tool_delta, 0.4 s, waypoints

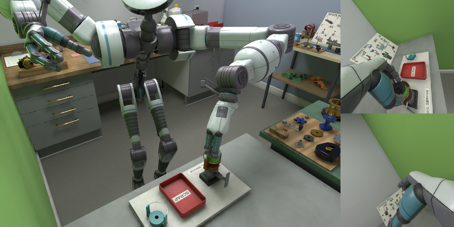R -262 218 623, 89 38 -26, -20 -19 -96, 119, tips 21 -14 152, 30 130 154, 6 130 155. L 153 564 650, 1 100 1, 32 -1 95, 38, tips 22 -29 153, 33 -87 155, 9 -87 154. Base. Camera 735, 0 54 84, 100 0 0

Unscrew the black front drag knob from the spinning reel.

R500500500500500500500t500500500m500500500 L499499498501502561500t500500500i500499500m500500500 B500500500
